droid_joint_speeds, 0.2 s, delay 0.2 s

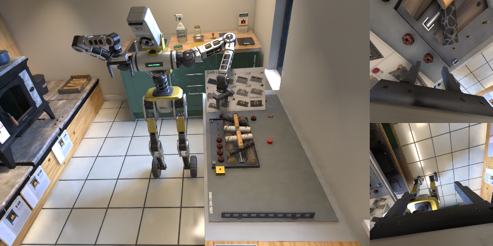R joints 147 43 -107 113 -43 97 -113, 303 -158 431, 0 0 -100, 0 -100 0, 110. L joints 49 115 -80 132 84 -59 53, 207 436 114, 0 0 -100, 55 -83 0, 53. Torso joints 466. Base. Camera 1615 348 1037, -80 -10 -60, -6 99 -9

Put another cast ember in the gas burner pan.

[0.00, 0.00, 0.00, 0.00, 0.00, 0.00, 0.00, 0.00, -0.05, -0.07, -0.10, -0.05, -0.12, 0.12, 0.05, 0.52, 0.000, 0.000, 0.000, 0.00]
